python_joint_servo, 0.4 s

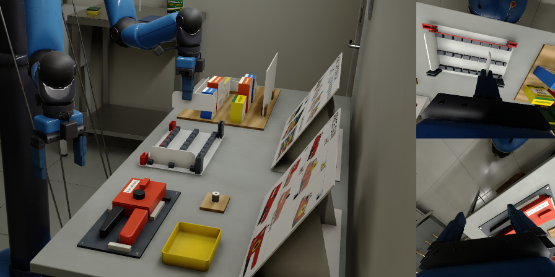R joints 59 8 104 0 -111 -31, 281 -557 125, 0 -1 -100, 48 88 0, 94. L joints -35 16 98 0 -112 34, 447 -44 154, 3 -1 -100, 3 100 -1, 2. Torso joints 817. Base. Camera 805 -1631 683, -17 91 -38, 98 20 6
right.servo_j([1.038, 0.137, 1.809, -0.002, -1.940, -0.538])
right.gripper.move(0.094)
left.servo_j([-0.619, 0.284, 1.702, -0.005, -1.955, 0.585])
left.gripper.move(0.002)
torso.move(0.817)
base.move(0.000, 0.000, 0.000)

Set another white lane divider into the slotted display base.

right.servo_j([1.038, 0.136, 1.812, -0.002, -1.942, -0.537])
left.servo_j([-0.752, 0.399, 1.369, 0.003, -1.765, 0.722])
left.gripper.move(0.000)
